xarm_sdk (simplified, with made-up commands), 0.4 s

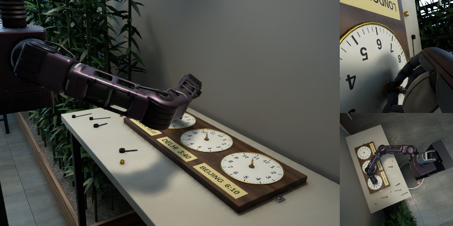R 551 -54 29, 43 21 -88, -44 90 0, 7, tips 14 25 90, 15 52 91, 5 37 57, -8 35 50, -18 34 45. Base. Camera -82 -966 474, 52 77 -36, 84 -55 3
arm.set_servo_cartesian([550.9, -54.0, 29.2, 179.8, 28.8, -154.1])
arm.set_gripper_position(73)
arm.move_thumb(14.2, 24.9, 90.2)
arm.move_index(15.2, 51.6, 91.4)
arm.move_middle(5.1, 37.3, 56.7)
arm.move_ring(-8.2, 35.1, 50.2)
arm.move_little(-18.1, 34.1, 45.3)
base.move(0.0, 0.0, 0.0)

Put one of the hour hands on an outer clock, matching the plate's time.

arm.set_servo_cartesian([550.9, -54.3, 28.6, 179.8, 28.8, -154.1])
arm.set_gripper_position(126)
arm.move_thumb(14.3, 21.6, 90.6)
arm.move_index(14.8, 54.8, 91.7)
arm.move_middle(5.1, 37.3, 57.3)
arm.move_ring(-8.3, 34.4, 50.9)
arm.move_little(-18.1, 34.2, 46.4)
